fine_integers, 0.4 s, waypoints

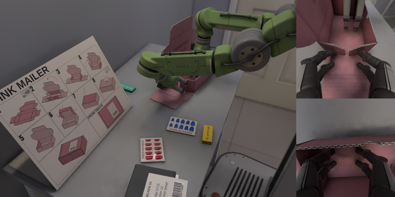R 397 -58 18, 1 0 -100, 7 100 1, 50, tips 18 -33 147, 18 32 147, -18 33 147, -18 -33 147. L 423 115 33, -3 -71 -70, -100 5 0, 60, tips 18 38 147, 18 -38 146, -18 -38 146, -18 38 146. Base. Camera 33 893 612, 45 -66 -60, -83 -56 0
39682,-5762,1767,1051,31311,75,4996,1825,-3348,14671,1842,3248,14659,-1842,3337,14673,-1842,-3314,14657,42343,11534,3273,17118,-17915,7121,6009,1817,3794,14659,1842,-3815,14644,-1842,-3787,14640,-1842,3833,14632,0,0,0

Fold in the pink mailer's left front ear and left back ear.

39474,-5905,620,1055,31396,25,5469,1825,-3446,14683,1842,3648,14759,-1842,3561,14685,-1842,-3240,14817,42204,9936,3275,17111,-17893,7129,6026,1829,3818,14664,1842,-3817,14652,-1842,-3901,14624,-1842,3868,14635,-7,-3,-4
